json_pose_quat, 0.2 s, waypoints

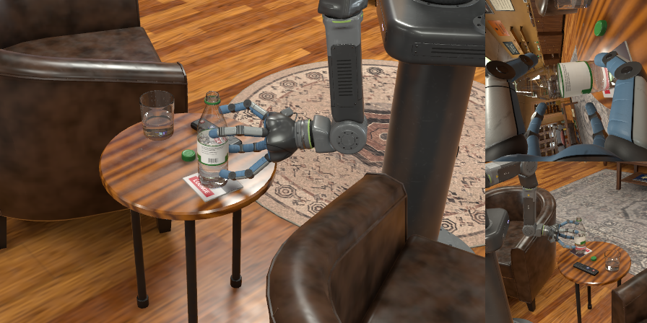R 457 265 612, 97 -9 -22, -8 73 -68, 116, tips 0 -66 146, 66 0 147, 0 66 147, -66 0 147. Camera 354 1509 1433, 4 -82 -57, -100 -7 2
{"arm": {"position": [0.457, 0.265, 0.612], "rotation": [0.570, -0.258, 0.736, -0.260], "gripper": 0.116, "thumb": [0.000, -0.066, 0.146], "index": [0.066, 0.000, 0.147], "middle": [0.000, 0.066, 0.147], "ring": [-0.066, 0.000, 0.147]}}

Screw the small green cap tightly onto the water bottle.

{"arm": {"position": [0.439, 0.260, 0.628], "rotation": [0.512, -0.336, 0.755, -0.235], "middle": [-0.001, 0.066, 0.146], "ring": [-0.066, 0.001, 0.146]}}
